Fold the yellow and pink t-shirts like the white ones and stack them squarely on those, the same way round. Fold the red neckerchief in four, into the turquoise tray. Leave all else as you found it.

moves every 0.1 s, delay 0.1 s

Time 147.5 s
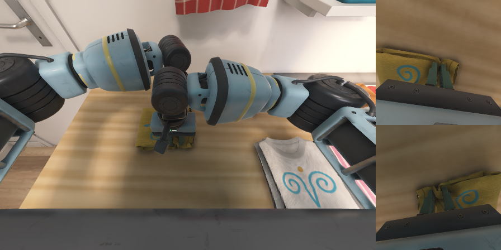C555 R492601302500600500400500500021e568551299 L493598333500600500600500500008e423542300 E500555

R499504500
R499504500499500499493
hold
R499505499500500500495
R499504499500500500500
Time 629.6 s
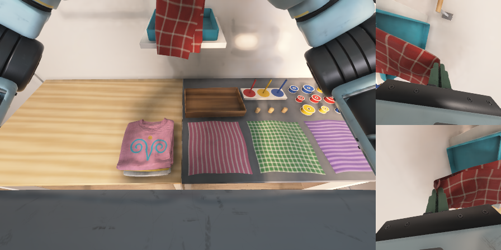C555 R509506389488540591492591459003e566530304 L485504389512540591493409542003e426526303 E500555

R500504526507500501500 L499505527507500500500
R501504524507501501500 L499504524506499500500
R501504521505501500500 L499504521505499500500
R500502515504500500500 L499502515504500500500
R500501509 L499502509503500500500
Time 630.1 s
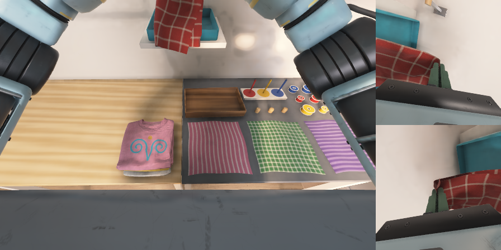C555 R509507400488532594491594467003e564532305 L485506400512532594492406533003e429528304 E500555

R501501504 L499501504
hold
R501500501
hold
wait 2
R501500502501500500500 L499501503501500500500
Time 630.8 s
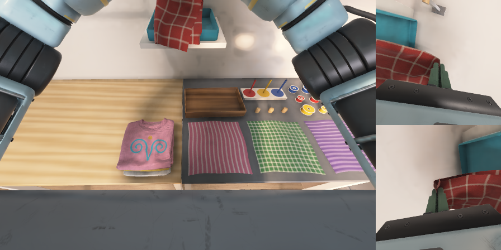C555 R509508402488530594491595469003e563532305 L485506402512531594492405532003e429529304 E500555

R501501505502500500500 L500502505502500499500
R502503510504501500500 L500503509503499499500
R502504514505501501500 L501504514504499500500
R503504517505500501500 L501504517505500500500
R503504519506500500500 L502504519506500500500
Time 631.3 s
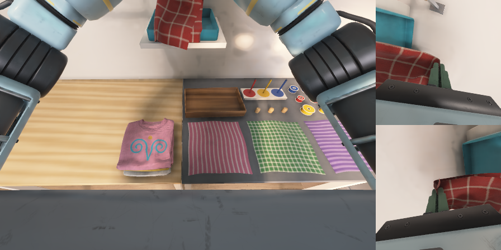C555 R510509406488525596490596474003e562533305 L486507406512526596491404527003e431530305 E500555

R503504519506501500500 L501504519506500500500
R503505520506501501500 L502504520506499500500
R503504520506500501500 L502503520506499499500
R504504520506500501500 L502503519506500499500
R504503518505500500500 L502503517505500500500
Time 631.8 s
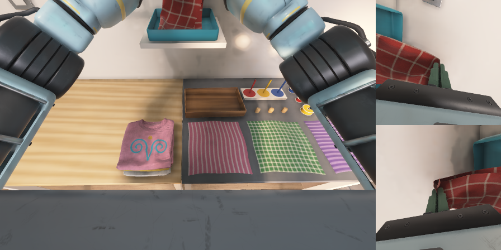C555 R511511416487515598490598484003e558534305 L487509416512516598490402517003e438531305 E500555

R503502515504501500500 L501503515504500500500
R502501510503501500500 L501501511503500500500
R501501507502500500500 L500500507502499500500
hold
L500500501
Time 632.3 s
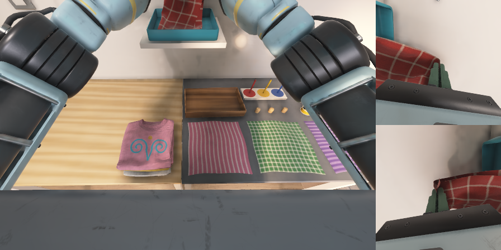C555 R512511422488510599489599489003e553532304 L488510422512510599490401512003e445530304 E500555

hold
hold
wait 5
R500502501 L499502501
R500504502 L498504502
R499508503499500500500 L497508503499500500500
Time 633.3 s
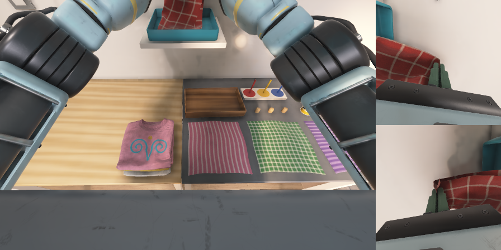C555 R512512423488509599489599489003e553532304 L488510423512510599490401512003e446530304 E500555

R498512504498500500500 L497512504
R497515504498501500500 L496515504498500500500
R496517504497501500500 L495517504497500500500
R496518503496500500500 L494518504496500500500
R496518502496500499500 L495519503496500501500
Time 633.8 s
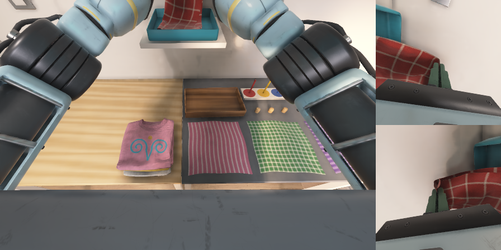C555 R510519425488514598489598485003e548533304 L486518424512514598490402515003e446533305 E500555

R497518502496500499500 L496518502496500501500
R497519502495500499500 L496518501495500500500
R496519501494500500500 L496519501494500500500
R497518499493500500500 L496519500493500501500
R498517497491500499500 L497517497491500501500
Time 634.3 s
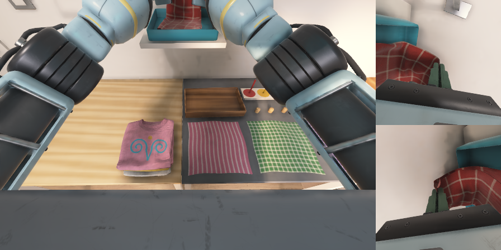C555 R508529425488523597490597476003e544533303 L484528425513523596491404525003e445535305 E500555

R499515494489500499500 L498515494489500501500
R499510489488500499500 L499511489488500501500
R500508484486499498500 L499507483486500501500
R500507482486499498500 L499506481486500501500
R500506481486499499500 L499506481486500501500
